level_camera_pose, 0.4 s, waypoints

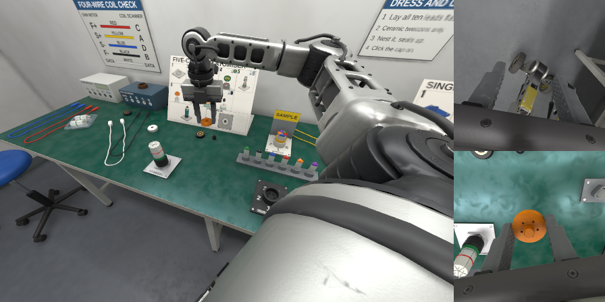R -69 276 438, 1 100 0, 99 0 -10, 38. L -442 224 -104, 0 100 0, 35 0 94, 57. Base. Head -44 44. Camera 435, 0 70 72, 100 0 0
R483569360501600500599500490038 L390556224500600500535500594057 B500500500 E500500

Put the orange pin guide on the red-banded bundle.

R454571345500600500600500503031 L389556224501600500535500594057 E501500
